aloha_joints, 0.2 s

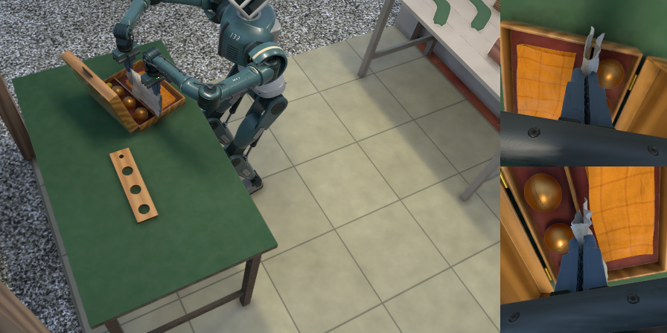R joints 93 31 -89 81 -87 93 -57, 532 -152 187, 0 0 -100, -95 -30 0, 2. L joints 95 18 -89 87 95 -92 -4, 471 30 190, -1 0 -100, 96 29 -1, 2. Torso joints 384. Base. Camera 869 1424 1748, -31 -47 -83, -89 46 8
[1.654, 0.309, -1.561, 1.524, 1.657, -1.610, -0.062, 0.02, 1.631, 0.538, -1.549, 1.413, -1.523, 1.630, -0.996, 0.02, 0.384, 0.000, 0.000, 0.000]

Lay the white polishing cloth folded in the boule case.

[1.625, 0.155, -1.569, 1.341, 1.620, -1.589, -0.086, 0.00, 1.605, 0.593, -1.559, 1.338, -1.549, 1.611, -1.131, 0.00, 0.384, 0.000, 0.000, 0.000]
